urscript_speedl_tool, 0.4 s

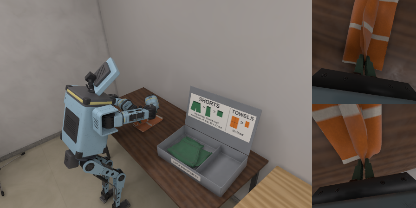R -115 1192 1756, 11 94 31, -66 -16 74, 8. L -264 1196 1618, 15 92 36, 66 18 -73, 6. Base. Camera 1267, -5 53 85, 100 9 0

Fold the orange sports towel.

speedl(in_tool([0.011, -0.063, 0.035, -0.22, -0.01, 0.09]), a=5) # right
rq_move(243) # right
speedl(in_tool([-0.011, 0.069, 0.031, 0.21, -0.01, 0.07]), a=5) # left
rq_move(246) # left
set_base([0.000, 0.000, 0.000])
